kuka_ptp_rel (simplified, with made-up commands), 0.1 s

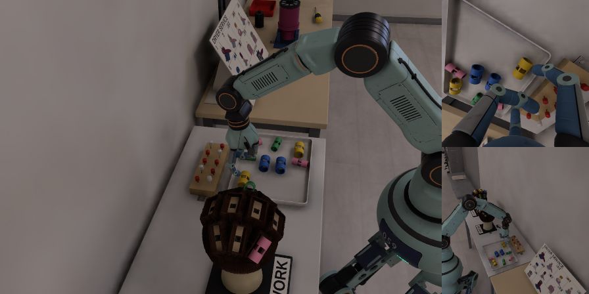R joints 48 27 94 9 59 -10, 314 -362 48, -10 9 -99, 74 -66 -13, 58, tips 0 29 102, 35 21 147, -36 21 147. Torso joints 152. Base. Camera 738 389 867, -31 -69 -65, -89 46 -5

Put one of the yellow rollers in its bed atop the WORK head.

PTP_REL {A1 -0.17, A2 0.43, A3 0.42, A4 0.08, A5 -0.85, A6 0.01}
GRIP(58.6)
